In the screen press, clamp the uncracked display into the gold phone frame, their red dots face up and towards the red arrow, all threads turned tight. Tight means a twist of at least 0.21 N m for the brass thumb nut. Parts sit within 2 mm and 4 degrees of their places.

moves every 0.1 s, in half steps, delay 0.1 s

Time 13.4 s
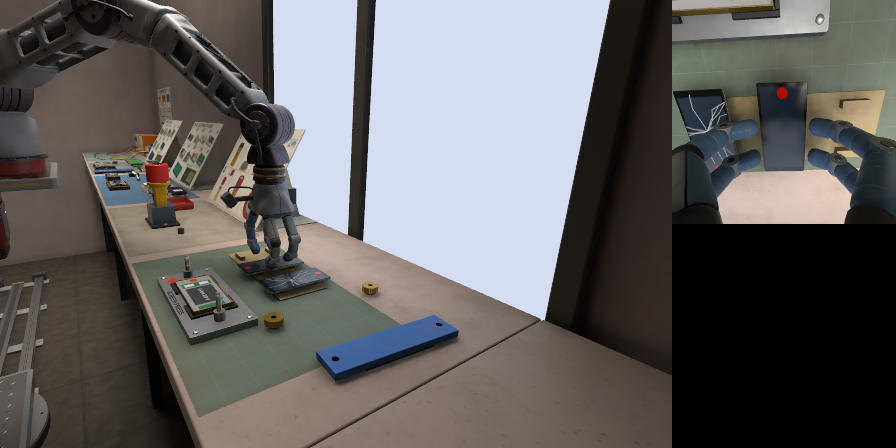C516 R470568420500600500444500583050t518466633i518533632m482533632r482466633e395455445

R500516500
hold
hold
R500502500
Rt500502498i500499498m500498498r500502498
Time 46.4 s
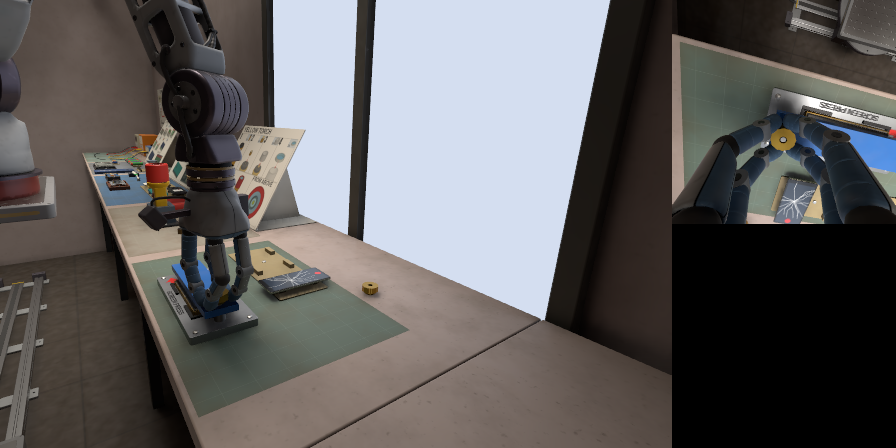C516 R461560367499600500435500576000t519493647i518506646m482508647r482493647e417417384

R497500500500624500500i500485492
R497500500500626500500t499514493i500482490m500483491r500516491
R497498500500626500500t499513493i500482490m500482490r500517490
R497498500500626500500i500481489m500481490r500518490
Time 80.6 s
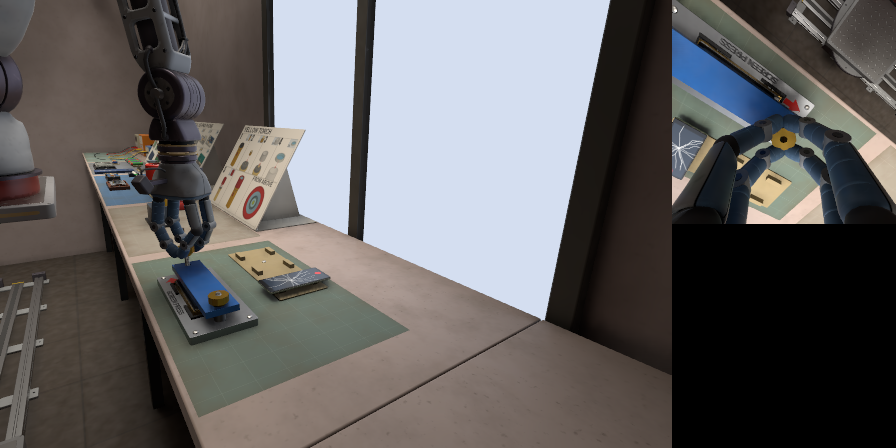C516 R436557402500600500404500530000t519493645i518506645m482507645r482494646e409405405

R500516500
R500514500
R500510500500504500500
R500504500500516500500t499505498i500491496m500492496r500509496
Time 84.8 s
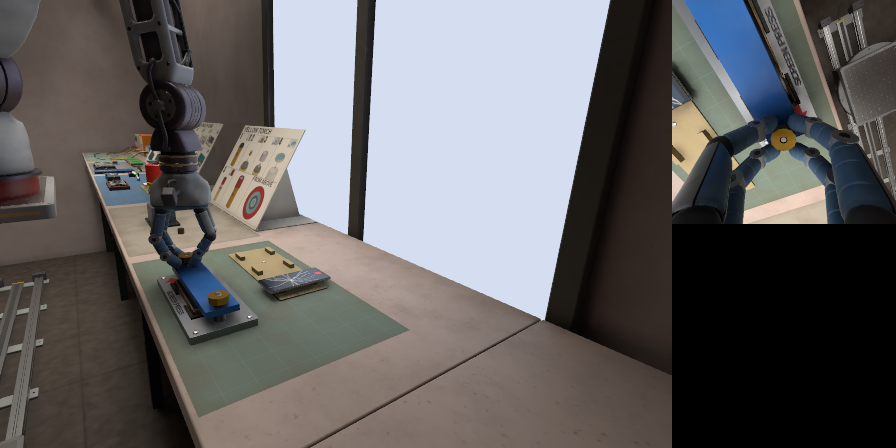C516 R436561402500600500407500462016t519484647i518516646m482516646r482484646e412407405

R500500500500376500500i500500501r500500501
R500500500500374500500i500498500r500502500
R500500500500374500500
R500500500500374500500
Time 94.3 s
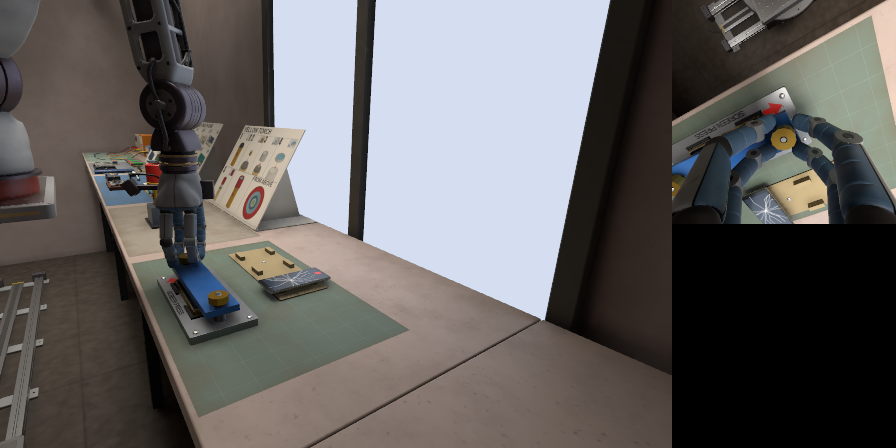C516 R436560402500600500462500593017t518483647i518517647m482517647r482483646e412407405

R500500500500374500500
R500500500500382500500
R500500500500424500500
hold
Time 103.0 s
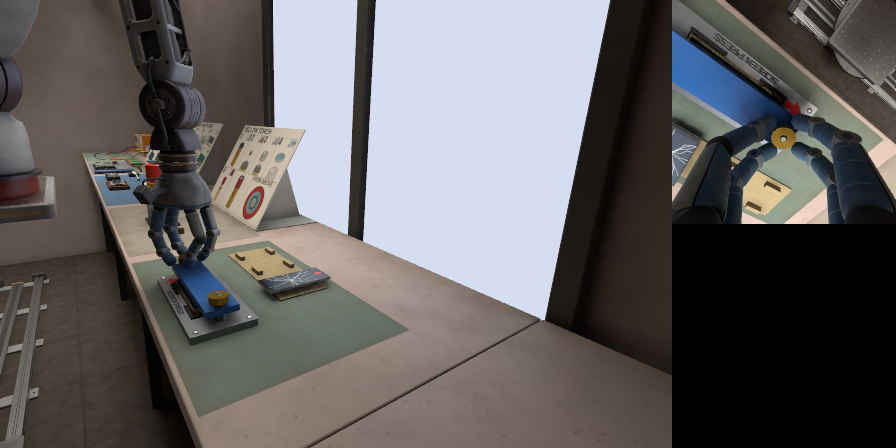C516 R436560402500600500404500529011t518487647i518514647m482514647r482486647e412407405

R500500500500504500500t500506500i500494500m500495500r500505500
R500500500500504500500t500506500i500494500m500495500r500505500
R500500500500504500500t500500499i500494500m500495500r500506500
R500500500500508500500i500495499m500500499r500506499
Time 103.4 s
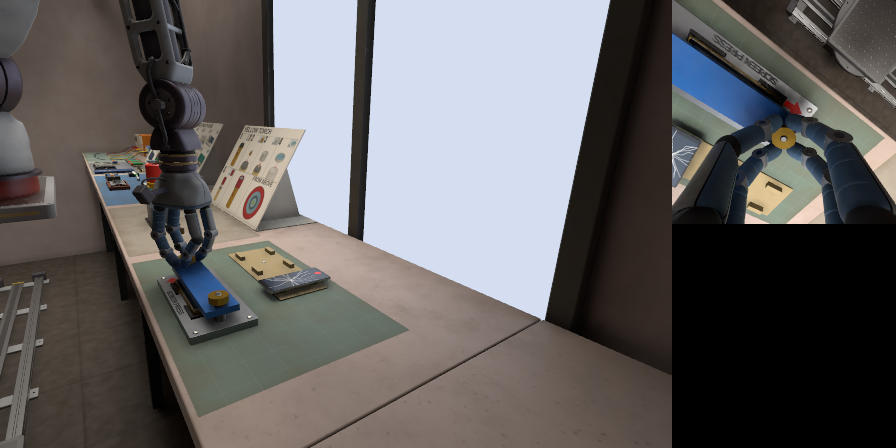C516 R436560402500600500405500531000t519492648i518508647m482510647r482490647e412407405

R500500500500520500500t500508497i500491496m500491496r500509496
R500500500500558500500t500514495i500485492m500485493r500515492
R500500500500598500500t500514494i500484491m500483492r500516491
R500500500500620500500
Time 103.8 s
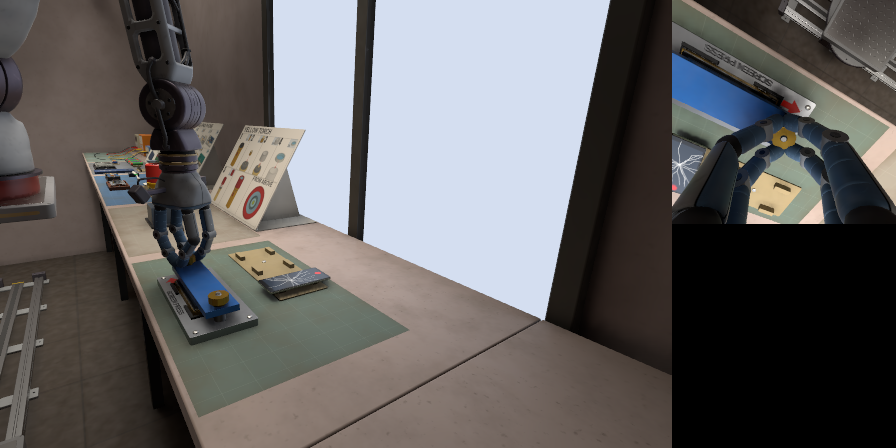C516 R436560402500600500418500557000t519497646i518504646m482505645r482495646e412407405

R500498500500626500500
R500498500500626500500t499511495i500483491m500486493r500514493
R499498499500626500500t499512494i500481490m500484492r500516492
R499498499500626500500t499513493i500479488m500483490r500517490
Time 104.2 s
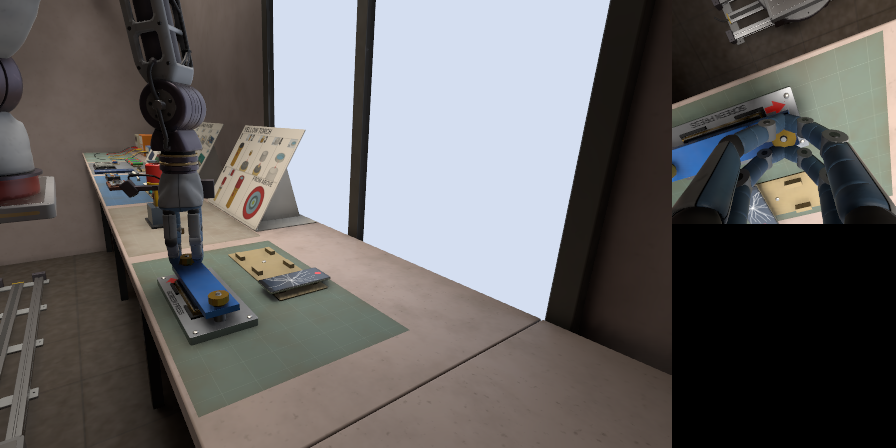C516 R436560402500600500492500600000t520497645i518504646m482503644r482497644e412407405

R499498499500626500500t499513493m500483490
R499498501500626500500m500482490r500517490
R499498501500626500500
R499498501500624500500
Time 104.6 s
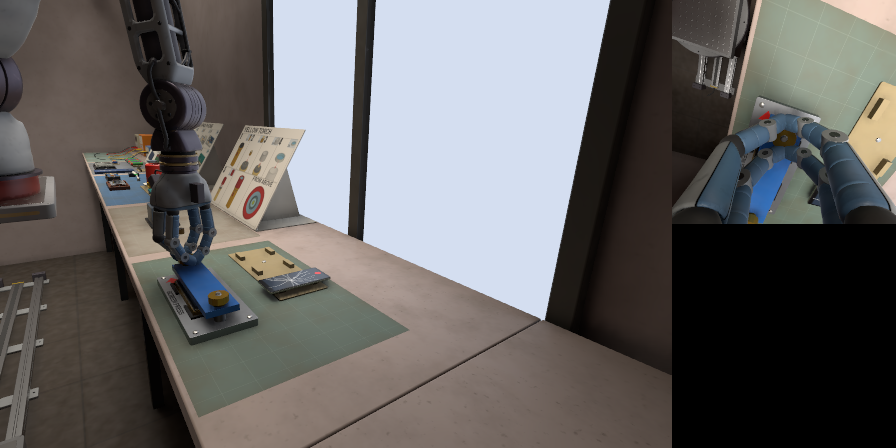C516 R436560402500600500573500568000t520497645i518504646m482503644r482498644e412407405

R500498500500624500500
R500498500500626500500
R499498501500626500500
R499498501500626500500
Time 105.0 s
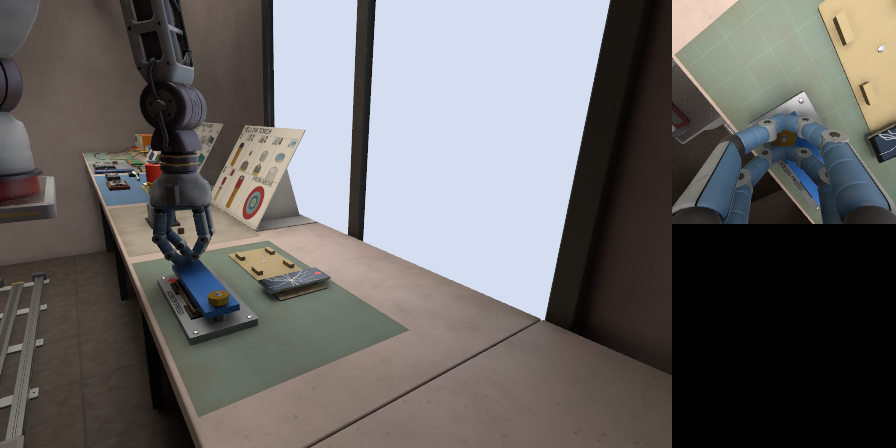C516 R436560402499600500599501486000t520498645i518504646m482503645r482498644e412407405

R500498500500626500500
R500498500500626500500
R500498500499626499500
R500498500497626500500
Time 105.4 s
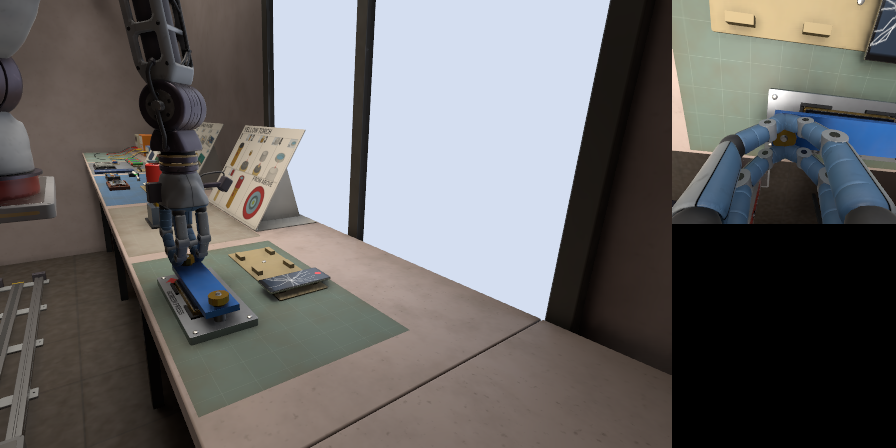C516 R436561402500600500550500414000t520498645i518504646m482503645r482498644e412407405

R500498500500624500500
R500498500500626500500
R500498500500626500500
R500498500500626500500
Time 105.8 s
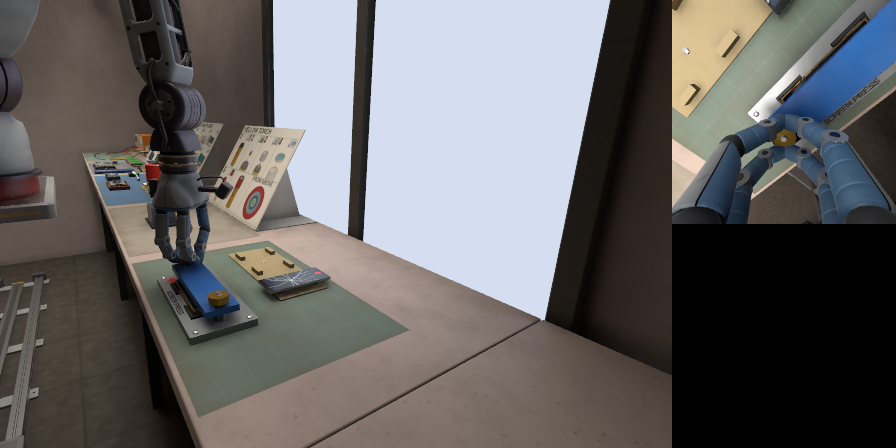C516 R436561402500600500464500407000t520498645i518504646m482503645r482498644e412407405

R500498500500626500500
R500498500500626500500
R500498500500616500500
R500498500500576500500
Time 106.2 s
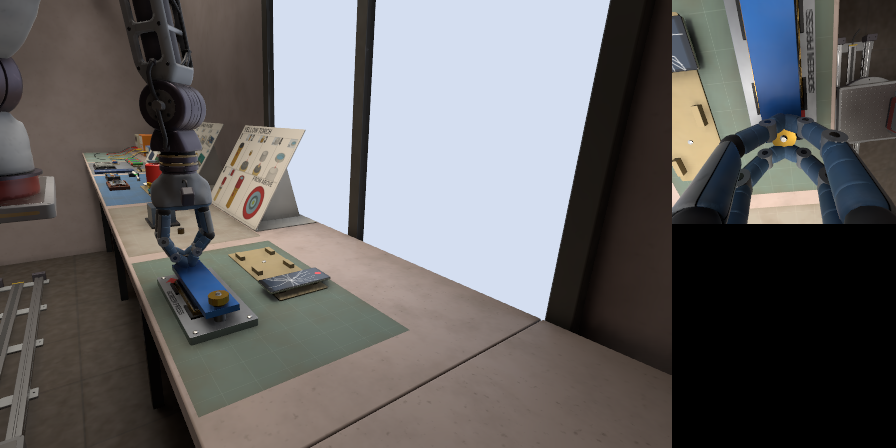C516 R436561402500600500405500469000t520498645i518504646m482503645r482497644e412407405

Rt499511494i500482490m500485492r500514492
Rt499509495i500485492m500489494r500511494
hold
Rt499508496r500511495
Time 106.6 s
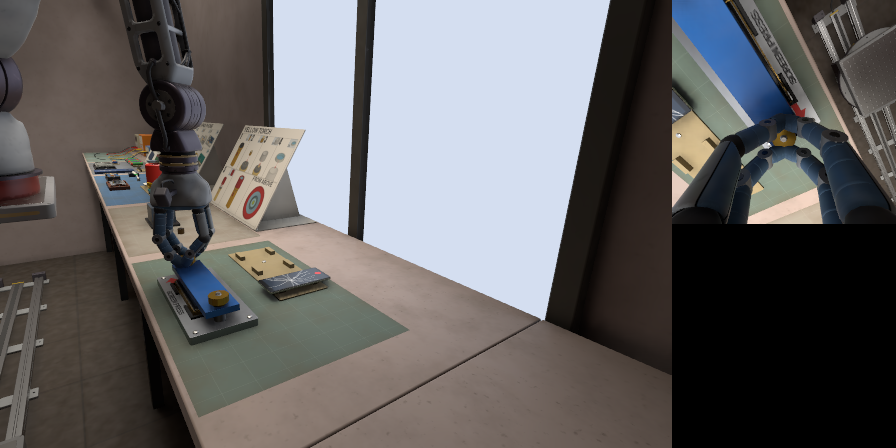C516 R436561402500600500400500492000t520498645i518504646m482503644r482497644e412407405

Rt499503498i500492495m500495497r500505497
R500498500500496500500t499493500i500503499m500505500r500495500
R500498500500490500500t499487501i500512501m500513502r500487502
R500496500500478500500t499486502i500513502m500514503r500486503
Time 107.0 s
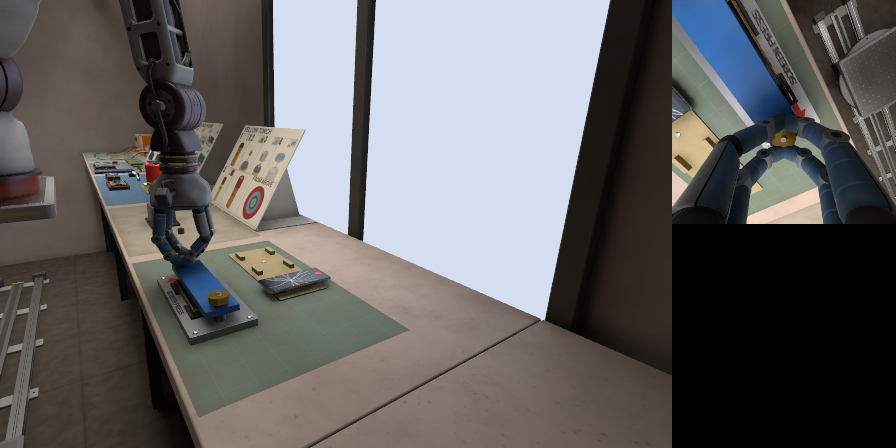C516 R436561402500600500401500490000t520495645i518506645m482504644r482495644e412407405

R500496500500442500500t499488502i500512502m500514503r500487503
R500500500500404500500t499495501m500507501r500493501
R500502500500384500500t499500500i500501500m500502500r500499500
R500500500500382500500t500502500m500499500
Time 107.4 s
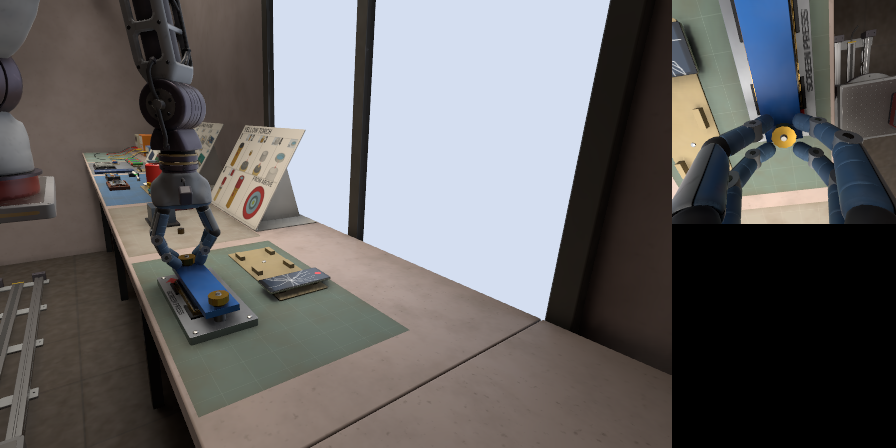C516 R436560402500600500424500435020t518482647i518518647m482518647r482481647e412407405

R500500500500382500500m500498500
R500500500500380500500r500501500
R500500500500380500500
R500500500500380500500
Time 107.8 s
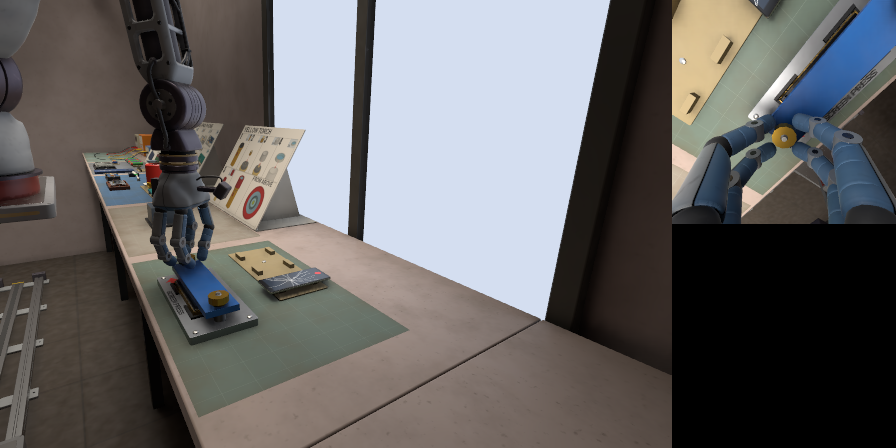C516 R436560402500600500498500400018t518483647i518517647m482517647r482483647e412407405

R500500500500382500500
R500500500500382500500
R499500499500380500500
R499500499501380501500
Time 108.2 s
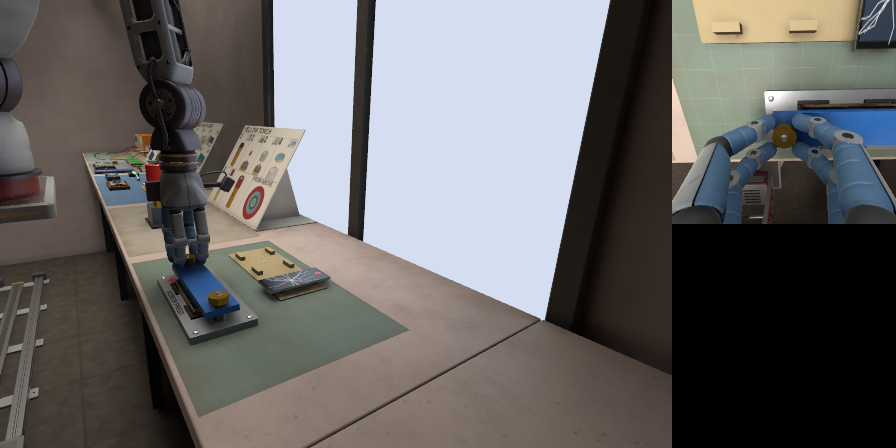C516 R436560402500600500574500433018t518483647i518517647m482517647r482483647e412407405

R500500500501382501500
R501500501500382500500
R500500500500380500500
R500500500500380500500
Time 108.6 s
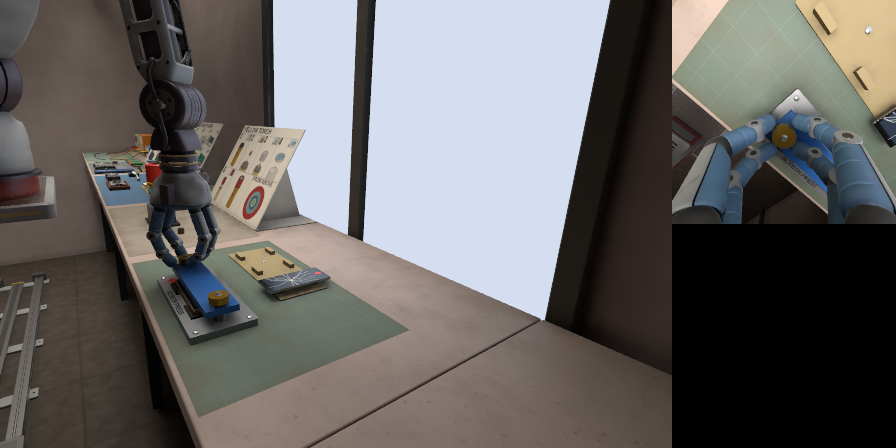C516 R436560402500600500599500512018t518483647i518517647m482517647r482483647e412407405

R500500500500382500500
R500500500500382500500
R500500500500380500500
R500500500500380500500
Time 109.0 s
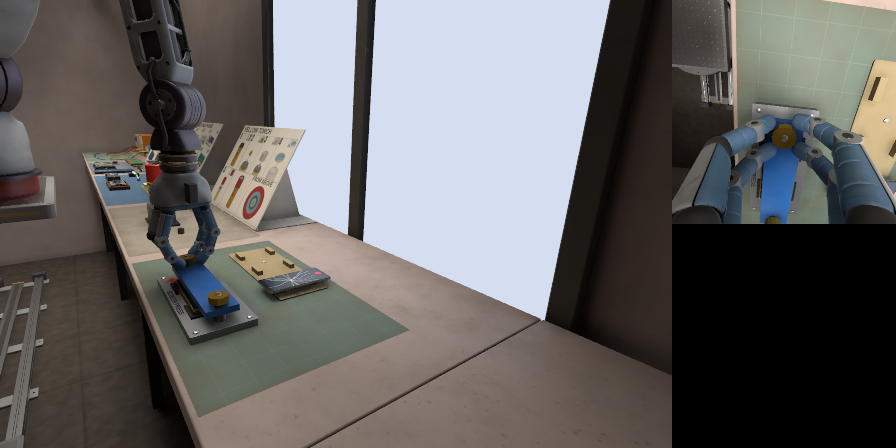C516 R436560402500600500557500582018t518483647i518517647m482517647r482483647e412407405

R500500500500380500500
R500500500500382500500
R500500500500382500500
R500500500500380500500
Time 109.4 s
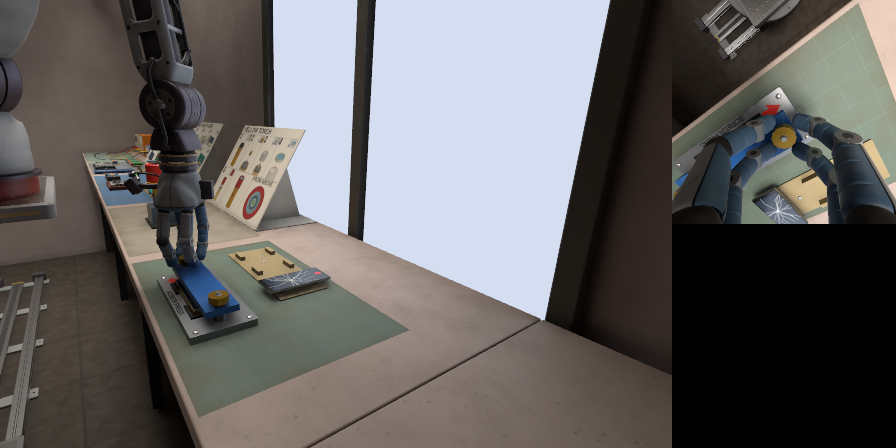C516 R436560402500600500475500597018t518483647i518517647m482517647r482483647e412407405

R500500500500380500500
R500500500500388500500
R500500500500428500500
hold
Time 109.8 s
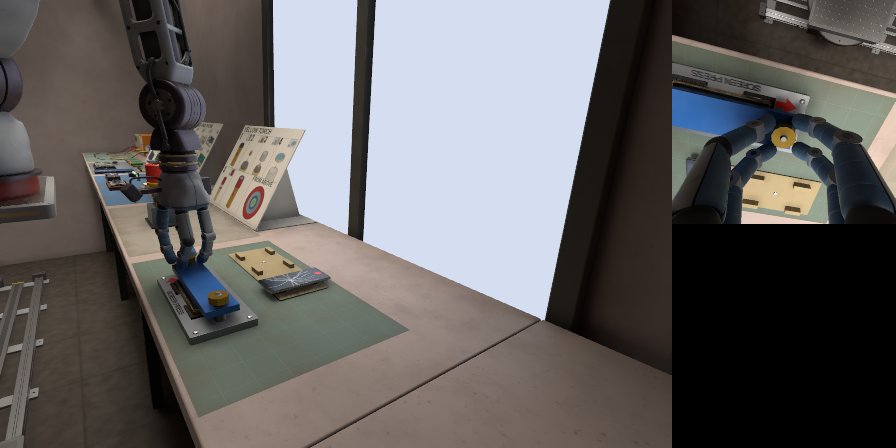C516 R436560402500600500417500556018t518483647i518517647m482517647r482483647e412407405

hold
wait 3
R500502500
hold
hold
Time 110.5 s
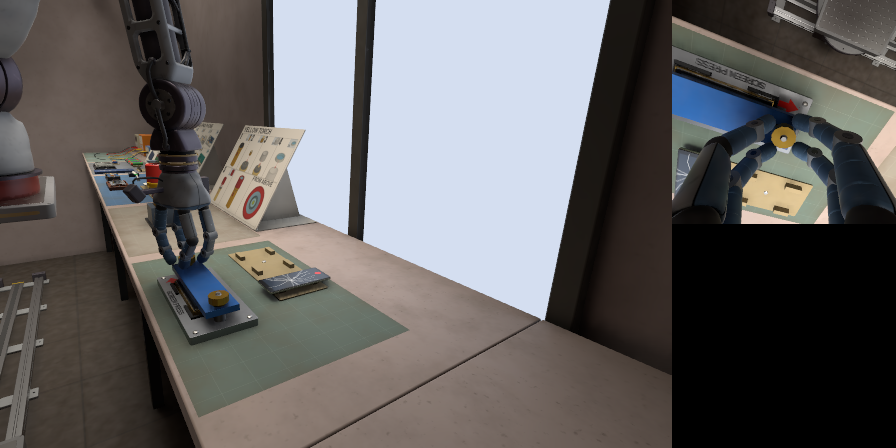C516 R436560402500600500416500554018t518483647i518517647m482517647r482483647e412407405

hold
Rt500504500i500495500m500496500r500504500
Rt500506500i500494500m500495500r500506500
Ri500494500m500495500
R500500500500502500500t500506500i500494500m500494500r500506500
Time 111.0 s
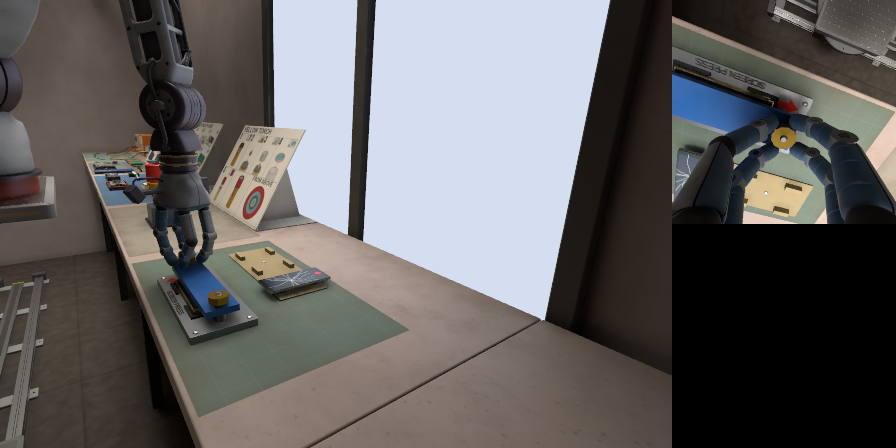C516 R436560402500600500416500555008t518489647i518512647m482512647r482488647e412407405

R500500500500504500500t500506500i500494500m500495500r500506500
R500500500500506500500t500506500i500494500m500494500r500506500
R500500500500508500500t500502499i500497499m500498499r500503499
R500500500500518500500t500507496i500489495m500490495r500510495
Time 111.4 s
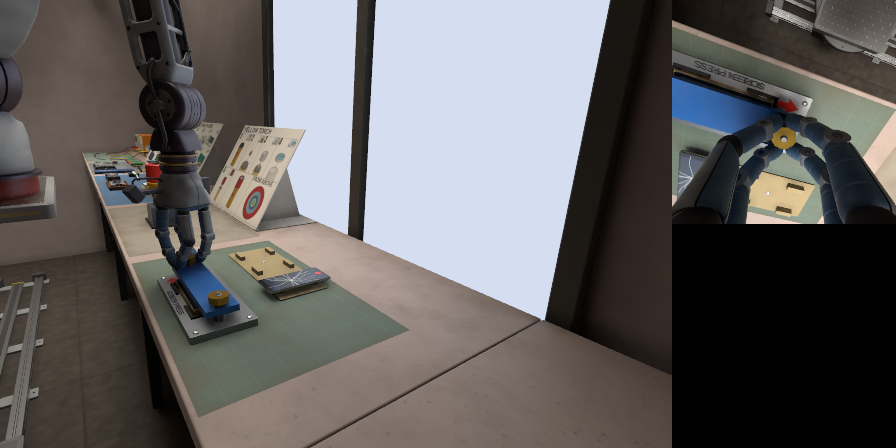C516 R436560402500600500418500557000t519493648i518509648m482509647r482491648e412407405

R500500500500556500500t500512493i500481490m500482491r500518490
R500500500500594500500t500511494i500483491m500484492r500516491
R500498500500614500500t499510495r500515493
R500498500500616500500t499512495i500483491m500484492r500516492
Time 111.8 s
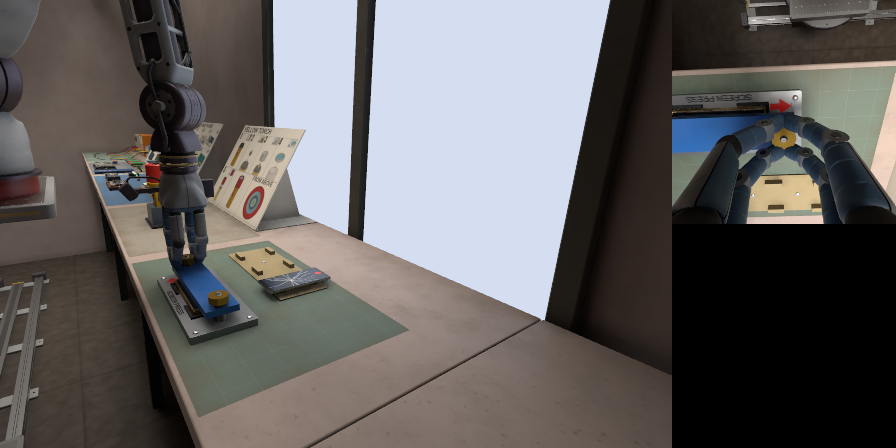C516 R436561402500600500462500593000t519494646i518505646m482506646r482495646e412407405

R500498500500618500500t499513493i500481489m500481490r500519490
R500498500500618500500t500515493i500479488m500479489r500521489
R499498499500618500500
R497498500500618500500
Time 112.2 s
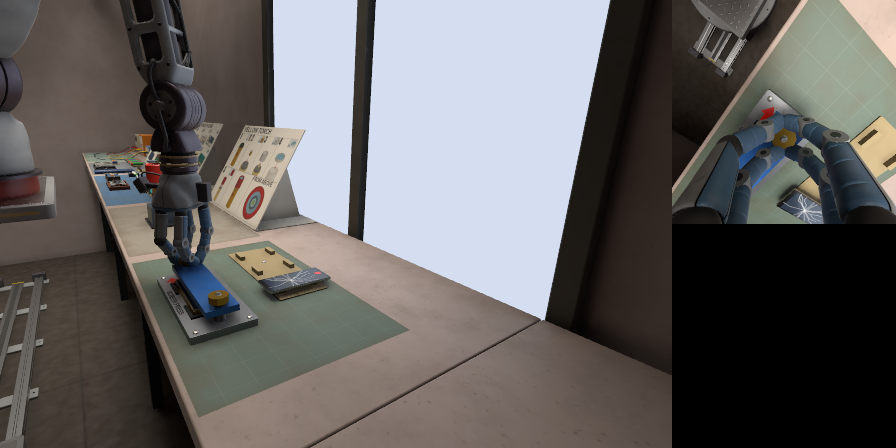C516 R436561402500600500544500590000t519497645i518504646m482506646r482495646e412407405

R499498499500618500500i500479488m500479488r500521488
R499498501500618500500m500478488
R499498501500618500500
R499498501500618500500t499513493
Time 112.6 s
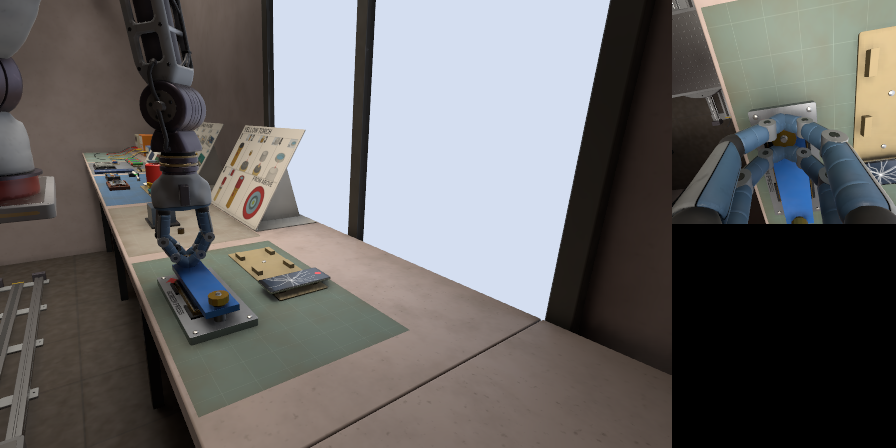C516 R436561402500600500596500527000t520497645i518503645m482503645r482498645e412407405

R497498500500618500500
R497498500500620500500
R499498501500620500500r500518490
R500498500500618500500
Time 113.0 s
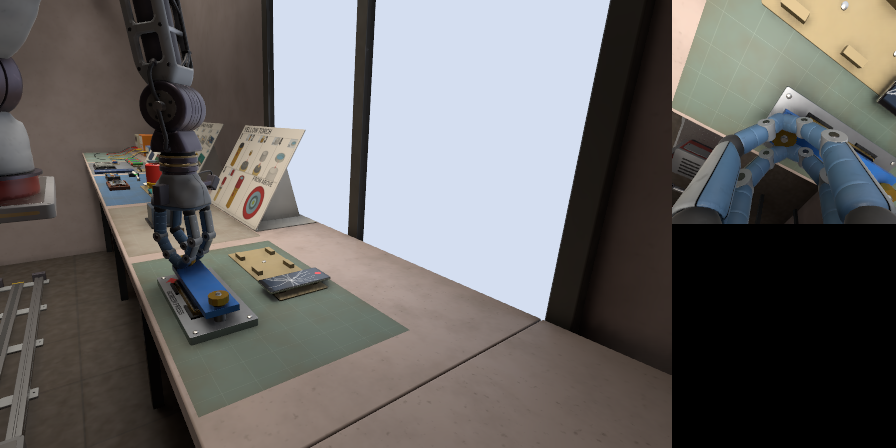C516 R436561402500600500584500446000t520495646i518503645m482507646r482499644e412407405

R500498500500618500500
R500498500500616500500
R500498500500602500500i500481489
R499498501500582500500
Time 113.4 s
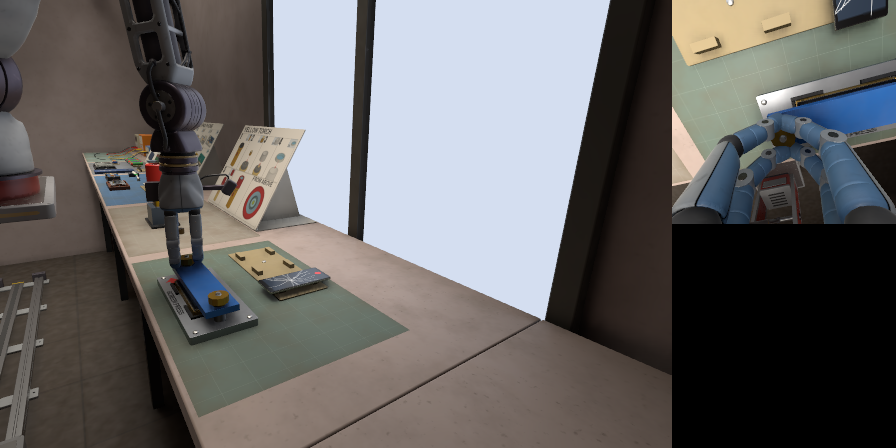C516 R436561402500600500521500402000t520494647i518501644m482510647r482502643e412407405

R499498501500548500500m500474486
R500498503500520500500
hold
Rr500513492
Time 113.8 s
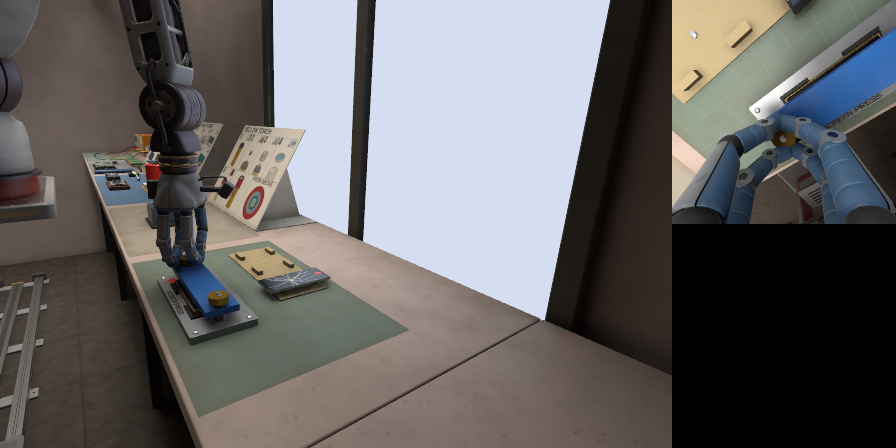C516 R436561402500600500501500400000t520494647i518501645m482511648r482503643e412407405

R499498501500500500500i500483490r500512493
R499498501500486500500t499505496i500495496m500484492r500500498
R499498501500472500500t499484500i500518502m500508499r500477504
R499498501500466500500t499474500i500535502m500525499r500462504
R499498501500468500500t499467501i500538502m500526500r500458505
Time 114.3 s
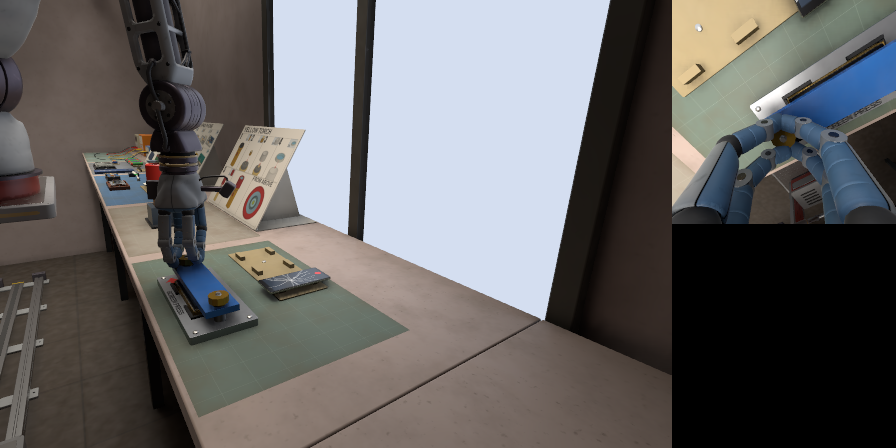C516 R436561402500600500514500401003t519488646i518506645m482513647r482497643e412407405

R501498501500474500500t499479500i500530500r500467501
R501496501500482500500t500491500i500512500r500487500
R500480500500490500500t500499500i500502500r500498500
R500458500i500498500r500503500
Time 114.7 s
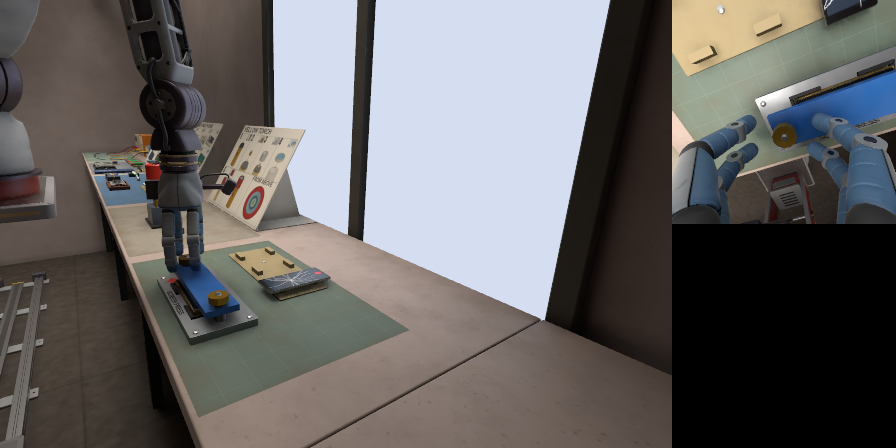C516 R436560403500600500530500405063t518461647i518541647m482537647r482459647e411406405

R501426499
R500404500
R500392500i500499500
R501396501
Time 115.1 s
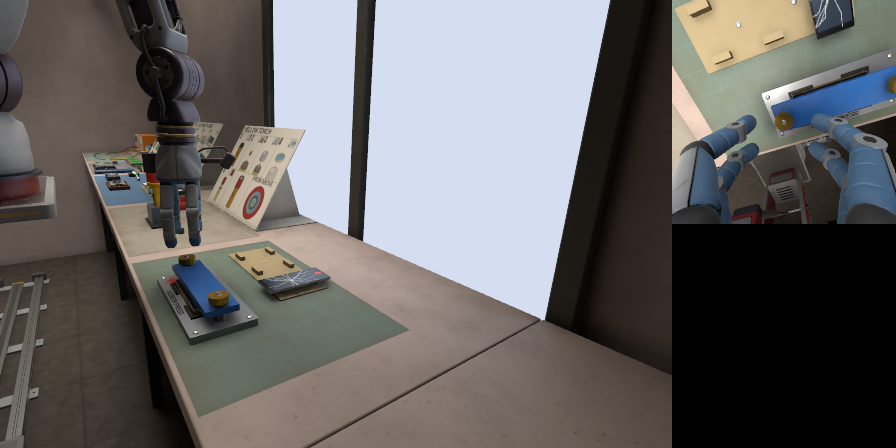C516 R436544402500600500530500405061t518462647i518539646m482537647r482462647e394394407

R503418500
R500444500
R500474500
hold
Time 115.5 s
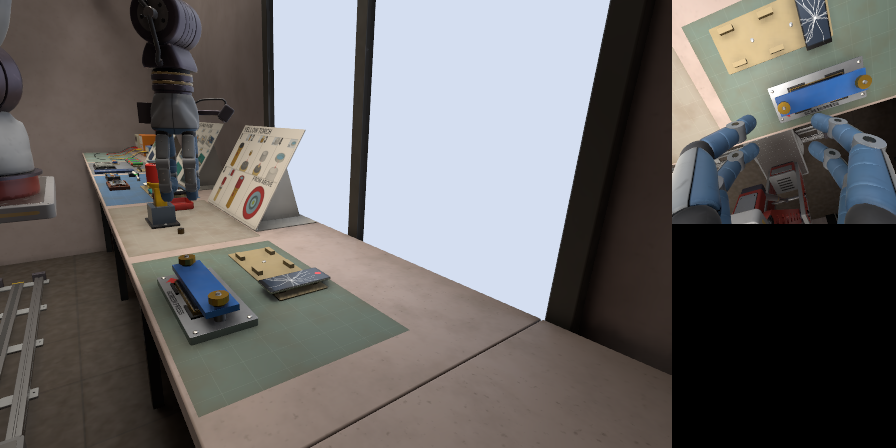C516 R436528402500600500530500405060t518462647i518538646m482537647r482462646e382389408

hold
R500500500
hold
hold
